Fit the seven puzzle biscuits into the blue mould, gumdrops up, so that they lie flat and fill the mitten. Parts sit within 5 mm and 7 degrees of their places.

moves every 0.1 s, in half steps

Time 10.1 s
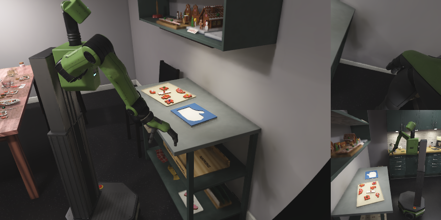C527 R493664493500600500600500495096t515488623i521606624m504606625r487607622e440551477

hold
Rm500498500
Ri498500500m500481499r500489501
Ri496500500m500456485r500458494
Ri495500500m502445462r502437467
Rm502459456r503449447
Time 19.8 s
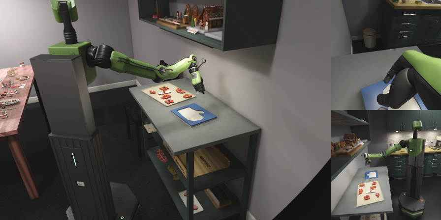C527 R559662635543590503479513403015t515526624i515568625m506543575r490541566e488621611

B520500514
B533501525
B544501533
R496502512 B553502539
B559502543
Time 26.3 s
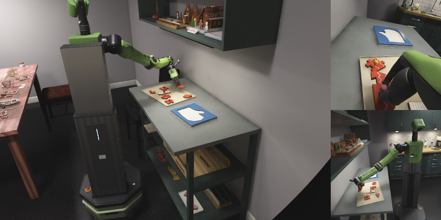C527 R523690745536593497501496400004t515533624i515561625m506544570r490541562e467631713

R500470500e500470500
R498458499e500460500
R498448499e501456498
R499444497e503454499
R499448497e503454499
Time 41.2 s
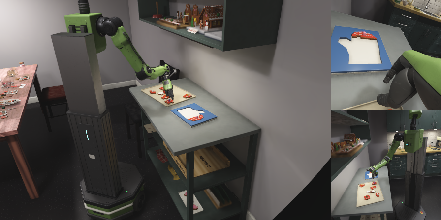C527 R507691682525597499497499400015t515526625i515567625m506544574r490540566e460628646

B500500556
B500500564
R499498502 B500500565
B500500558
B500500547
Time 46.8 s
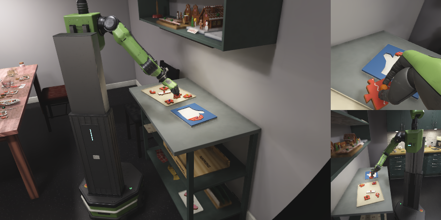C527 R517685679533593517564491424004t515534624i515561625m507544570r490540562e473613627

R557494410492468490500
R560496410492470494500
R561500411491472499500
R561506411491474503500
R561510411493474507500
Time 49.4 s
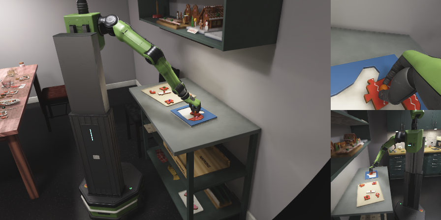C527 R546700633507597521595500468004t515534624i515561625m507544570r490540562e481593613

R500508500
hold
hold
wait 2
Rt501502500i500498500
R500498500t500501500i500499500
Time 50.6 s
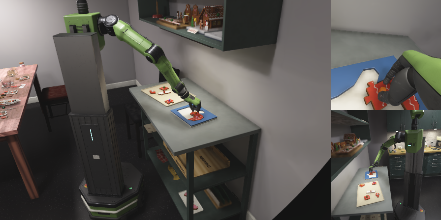C527 R546696634509597521594499466010t515530625i516565625m507544570r490540562e483589612

R466466542501526484500r500500503
R452474559502530482500m500500502
R441480571502530482500m500500502r500500502
R434486578505530486500
R433490580507530490500m500500502
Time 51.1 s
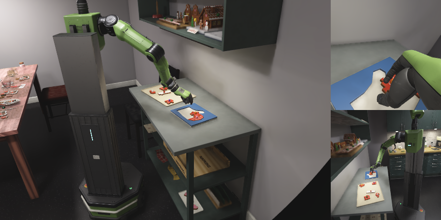C527 R533689651528594519580487442015t515526625i515568625m507544573r490540566e483591613

R434496581506532495500
R435500584506532499500
R435504587505534503500
R438506583505534506500
R441506583506534509500
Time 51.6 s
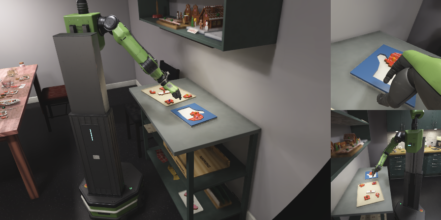C527 R516689673534593514558491419015t515526625i515568625m507544574r490540566e472613624

R443508580505532511500
R444508578505534511500
R443506575505534511500
R443504575502534511500
R448504571500532510500
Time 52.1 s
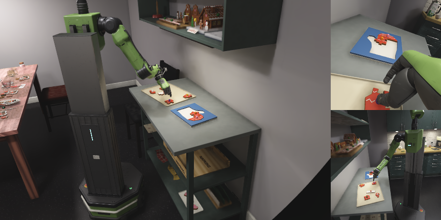C527 R500691694528596508530499405015t515526625i515568625m507544574r490540566e461627647

R467502545500520507500
hold
hold
hold
R500500500
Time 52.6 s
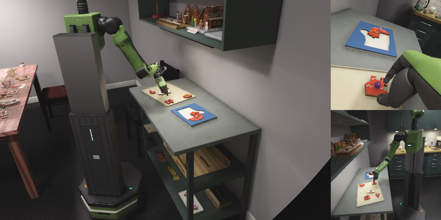C527 R496691699525597505522499402015t515526625i515568625m507544574r490540566e458629654

hold
hold
hold
R500500500
hold
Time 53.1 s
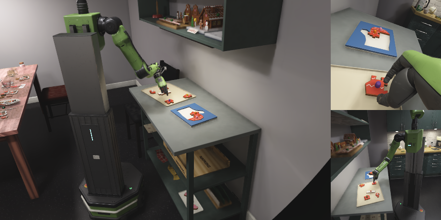C527 R496691700525597505522499402015t515526625i515568625m507544574r490540566e458629655

hold
B500500504
B500500515
B500500531
B500500546
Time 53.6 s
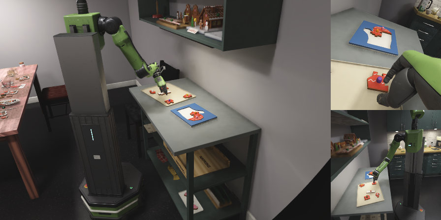C527 R494691705525597506526500404015t515526625i515568625m507544574r490540566e457629658

R498498503 B500500558
B500500566
B500500569
B500500568
B500500562
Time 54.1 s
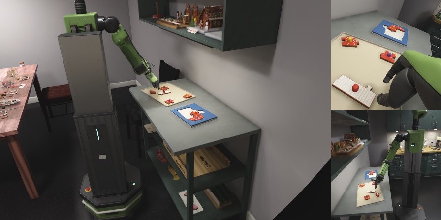C527 R475691732523597512549500413015t515526625i515568625m507544574r490540566e451629678

B500500553
B500500540
B500500526
R501502498
hold
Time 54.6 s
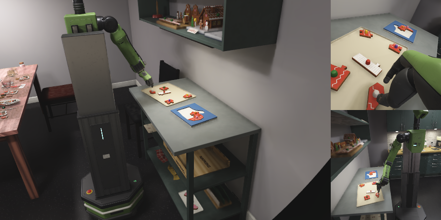C527 R462691745521597515560499420015t515526625i515568625m507544574r490540566e446629688

R501500498
hold
hold
R500502500
R505518503502500501500
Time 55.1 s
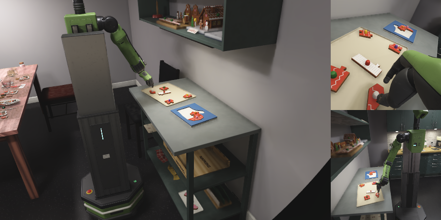C527 R463691744521597515560499420015t515526625i515568625m507544574r490540566e446629687

R510534507
R508538506501502503500
R505534503501500503500
R502526501501500503500
R500518500502500501500t500505500i499496500
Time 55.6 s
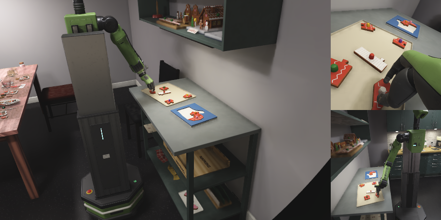C527 R465700745519597515559501419015t515526625i515568625m507544574r490540566e444629690

R498510499502500501500t500506500i500496500
R500506500t500506500i500495500
R500504500t500502500
Rt500503499i500496499m500500499r500500499
Rt500502500i500497500m499500500r500500501
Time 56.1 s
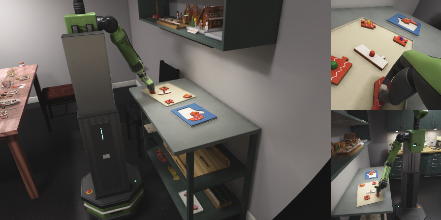C527 R464702745518597516559502419005t515533624i515562625m507544574r490540565e443630690

Rt500505500i501496500
R500500500t500502499i500498499r501500500
R500496500t500502499m500500498r500500498
R500486500m501500497r500500497
R500474500499500497500t500504499i500497500r500500497
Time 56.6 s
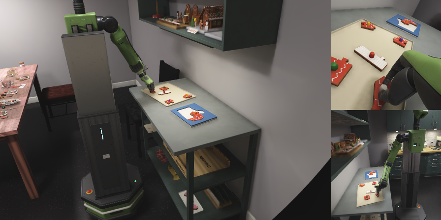C527 R464700745519597516559502419004t515533624i516561625m506544572r490540564e444630690

R500468500499500497500m500500498
R498462499499500494500
R498454499499500494500
R499460502
R500480500499500497500
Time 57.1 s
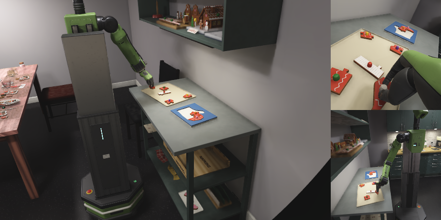C527 R464690745522596516559499420004t515534624i515561626m506544571r490540563e447628688

hold
hold
hold
B500500498
B500500490
B500500478
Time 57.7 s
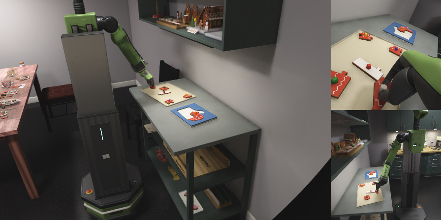C527 R466690744523596515558499418004t515534624i515561626m506544571r490540563e447628687

B500500465
R501500498 B500500455
B500500446
B500500439
B500500432
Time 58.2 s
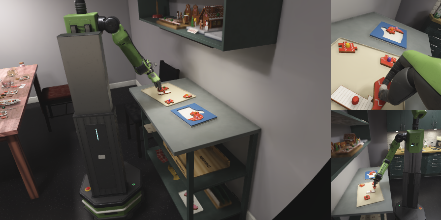C527 R484690724525596510541499409004t515534624i515561626m506544571r490540563e454628674

B500500427
R501500498 B500500424
B500500422
B500500422
B500500424
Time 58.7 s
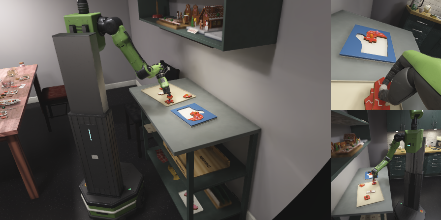C527 R503690689527596503513499401004t515534624i515561626m506544571r490540563e460628650

B500500427
B500500432
B500500440
B500500449
B500500458
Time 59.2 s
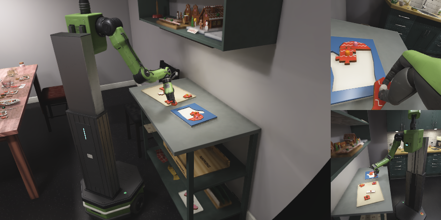C527 R510690658527596496490499401004t515534624i515561626m506544571r490540563e459628629

R499498502 B500500468
B500500479
B500500490
R501500503
hold
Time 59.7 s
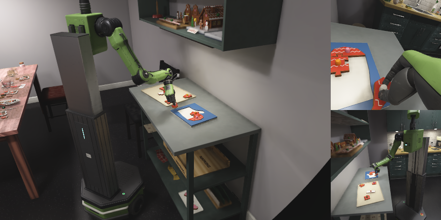C527 R511690651527596495484499401004t515534624i515561626m506544571r490540563e458628623

R499500502
hold
hold
R512494496502486501500
R527488492501472503500
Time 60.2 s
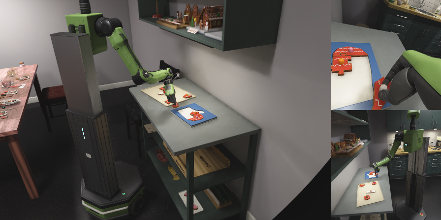C527 R512689651526596497491500400004t515534624i515561626m506544571r490540563e458628622

R538486490501466503500
R543488491501464503500
R550490491500464500500
R558490489498466499500
R562494487497466498500
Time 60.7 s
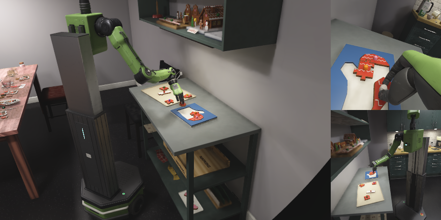C527 R526686648525597505524499403004t515534624i515561626m506544571r490540563e463623615

R565496487497466498500
R567500488498466496500
R567502488498466496500
R562504487497466498500
R558508489497466498500
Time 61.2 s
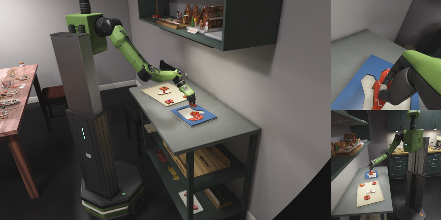C527 R544687645524597510554495416004t515534624i515561626m506544571r490540563e469618611

R551514489499466497500
R544520489499466497500
R536524491498466499500
R527528492500468500500
R515530496502478501500
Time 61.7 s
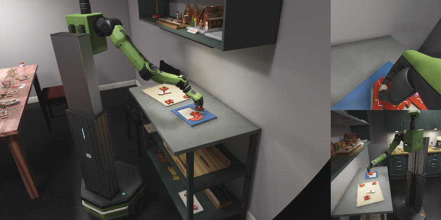C527 R554694643520597516577495436004t515534624i515561626m506544571r490540563e471616611

R507528497501488503500
R501516498
R500504500
hold
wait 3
R498500499
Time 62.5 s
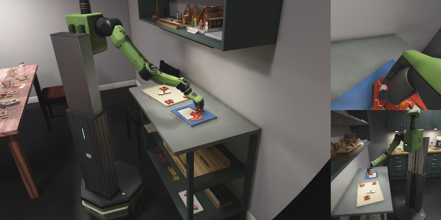C527 R554697643519597517579496439004t515534624i515561626m506544571r490540563e471617613

hold
hold
R500498500
hold
hold
R502502501
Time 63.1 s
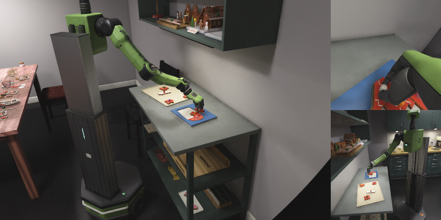C527 R554697642519597517579496439004t515534624i515561626m506544571r490540563e471617613

R502502501503502499500
R501502503
hold
R500504500
R498508499
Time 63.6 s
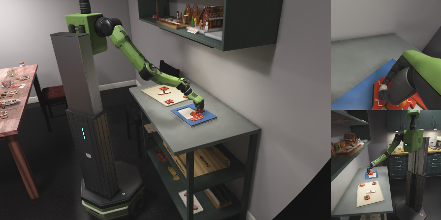C527 R555698643519596518578496438004t515534624i515561626m506544571r490540563e471617614

R500510500499500502500
R500508500
R500508500502500501500
R500508500
hold
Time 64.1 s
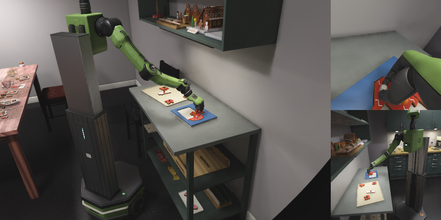C527 R555701643518597519578498438004t515534624i515561626m506544571r490540563e471618616

R500502500
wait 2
R500498500t501502500m500500499
Rt500501500i500499500m500500499
R500496500t500499500i500501500m500500501
R500494500t500498500i500502500m500500501
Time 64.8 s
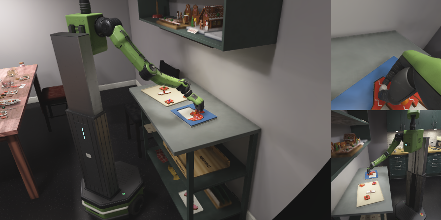C527 R555701643518597519578498438005t515533624i515562626m506544570r490540563e471618616

R499480502499498497500t500497500i500504500
R495466504499494494500t500496500i500505500
R484464513503484492500t500495500i499505500m500500501r500500502
R472470522507472493500m500500502
R457480534511466495500r500500503
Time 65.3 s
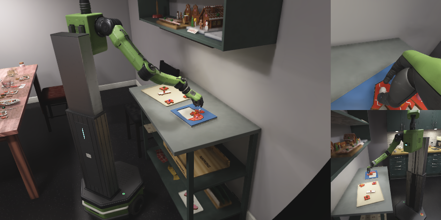C527 R552693645520595523585494448013t515527624i515567626m506544572r490540564e470615605

R448486544511466498500m500500502
R437492553512468501500t500499500
R429496561512468504500
R424500562514468505500
R422502563514470505500
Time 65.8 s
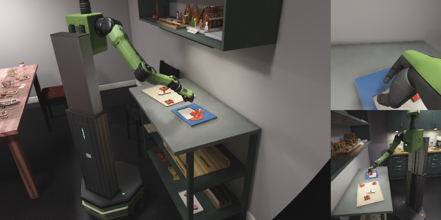C527 R534691660510592538597500476015t515526624i515568626m506544574r490540566e464613596

R421502565512470504500
R421504565512472504500
R421504565513474502500
R420506564514474500500
R419504561513474499500
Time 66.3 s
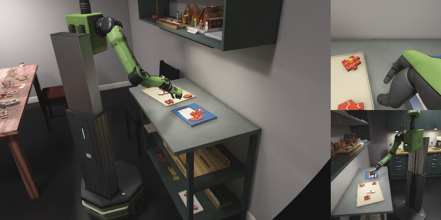C527 R513691679497587550600503502015t515526624i515568626m506544574r490540566e455619596

R424504557513476499500
R452502535508486498500
R482500512
hold
hold
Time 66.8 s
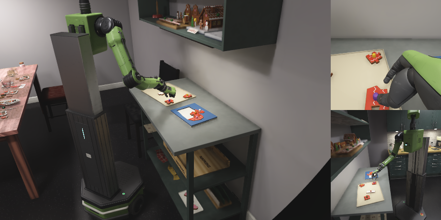C527 R502691687492584554599501513015t515526624i515568626m506544574r490540566e448623598

hold
hold
R496516517
R494530530
R495536528
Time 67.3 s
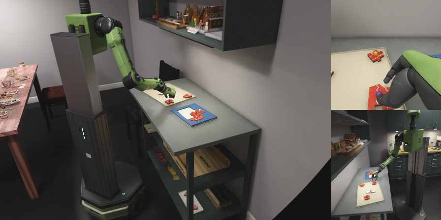C527 R502695690492584554599502513015t515526624i515568626m506544574r490540566e446626602

R496534519499500502500
R497530508
R500522500t500505500i500494500
R500512500i500493500
R500506500t500505500i501493500
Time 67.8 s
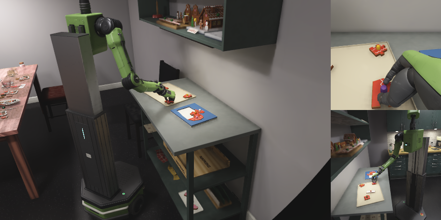C527 R501702692491584554599502513009t515529624i515564626m506544574r490540566e444630608

R500504500t500501500
R500504500t501503499i501495498m500500499r500500499
Rt500503499m500500498r500500498
Ri500496499m500500497r500500497
hold
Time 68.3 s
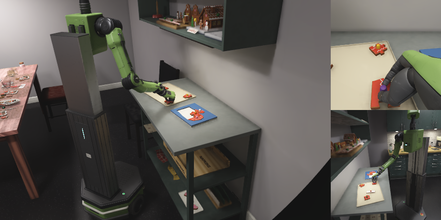C527 R501702692491584554599502513005t515531624i516559625m506544572r490540564e444630608

Rm500499498
R500498500
R500490500t500503499m500500499r500501499
R500480500
R500472500
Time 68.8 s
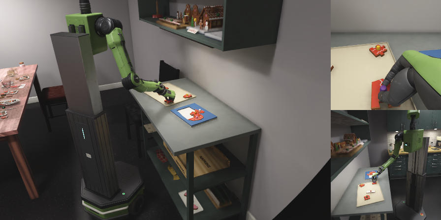C527 R501700692491584554599502513005t515531624i516559625m507544570r490541562e444629607

R500466500
R500456500501500498500
R499452502
R499470502
R498490499
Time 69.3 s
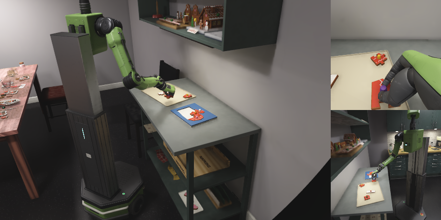C527 R501690692492584554599501513005t515531624i516559625m507544570r490541562e447626602

hold
hold
B500500501
B500500511
B500500528
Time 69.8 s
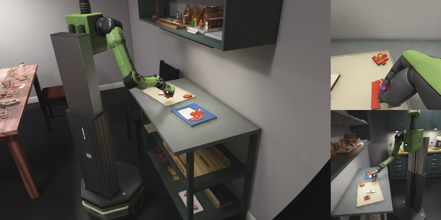C527 R500690695491584554599501515005t515531624i516559625m507544570r490541562e447626602

R499500504 B500500543
B500500546
B500500537
B500500519
hold
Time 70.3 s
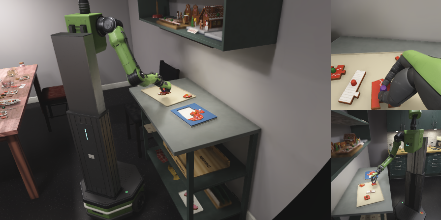C527 R493690711484584552596501527005t515531624i516559625m507544570r490541562e452626613

R501500496
hold
R500500500
hold
hold
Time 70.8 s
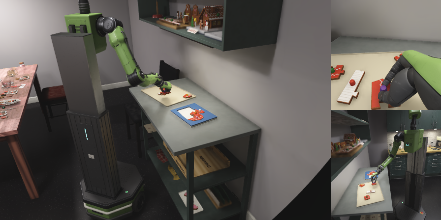C527 R493690710484584553596501527005t515531624i516559625m507544570r490541562e452626612

R526490462503500499500
R552482424507500500500
R564482411
R567490413501500503500
R569494417498500503500
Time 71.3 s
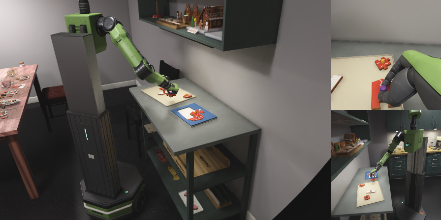C527 R508687690483582555596502527005t515531624i516559625m507544570r490541562e465611600

R569494421495500504500
R569496421493500503500
R570500420495502504500
R568504418495504504500
R565508416494506501500
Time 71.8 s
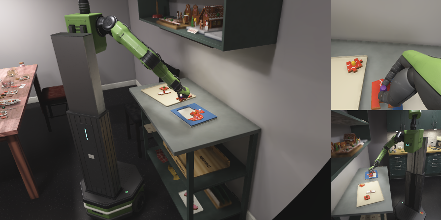C527 R526687667481584551597507525005t515531624i516559625m507544570r490541562e477595597

R563514415496510499500
R558518416498512499500
R548528424501514498500
R535536439503516495500
R519540462503512495500
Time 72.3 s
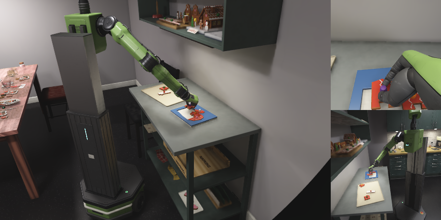C527 R539694647488584553599505514005t515531624i516559625m507544570r490541562e476599598

R506534485502506494500
R499520497501502496500
R500508500
hold
hold
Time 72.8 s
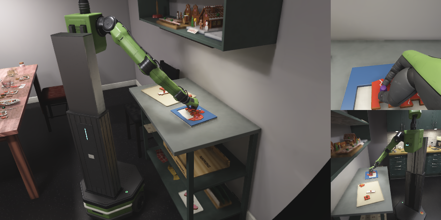C527 R540698646491584554599503512005t515531624i516559625m507544570r490541562e473605601

hold
R501500503498500499500
R501504503
R499508502499502497500
R500510500
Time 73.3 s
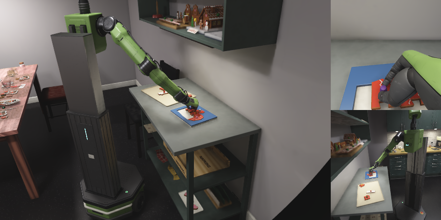C527 R540699647493584553599502511005t515531624i516559625m507544570r490541562e473606602

R498510499501500498500
R498510499501500498500
R499510502501500498500
hold
hold
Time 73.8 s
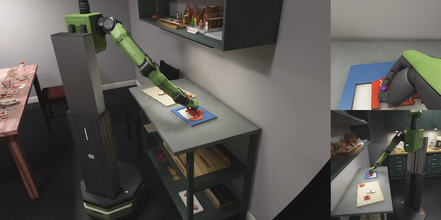C527 R540701647494584554599500511005t515531624i516559625m507544570r490541562e471609604

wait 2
R500500500t500502500i500498499
R500498500t500501500i500499500
R500496500t500499500i500501500
R500494500499500502500t500498500i500502500
R502480501497502505500t500497500i499503500
